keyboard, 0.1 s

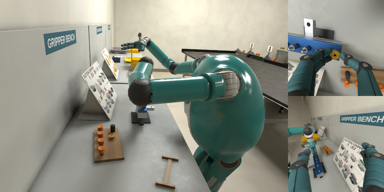R -68 157 1318, -41 13 -90, -91 -3 41, 126, tips 0 -75 146, 12 74 147, -12 74 147. L 15 413 952, -2 99 12, 18 12 -98, 17, tips 0 17 145, 12 -18 146, -12 -18 147. Base. Camera 536, 2 35 94, 100 -5 0

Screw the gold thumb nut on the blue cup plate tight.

L> r1 q10 l1 z2 thumb 0 2 0 index 0 -2 0 middle 0 -2 0
